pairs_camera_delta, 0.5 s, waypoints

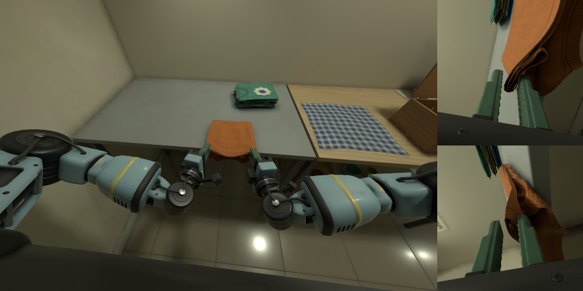R 122 31 519, -11 -63 77, -2 78 63, 19. L -42 13 533, 30 -61 74, -1 77 64, 19. Base. Head 6 49. Camera 1254, 0 -66 -75

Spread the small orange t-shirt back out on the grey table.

R: position x=+4 y=+3 z=-1 rotation rx=+0.1 ry=-3.9 rz=-3.4 | L: position x=-3 y=+2 z=+0 rotation rx=+0.0 ry=+3.8 rz=+3.2 | base forward=+0 left=+0 turn_left=+0.0
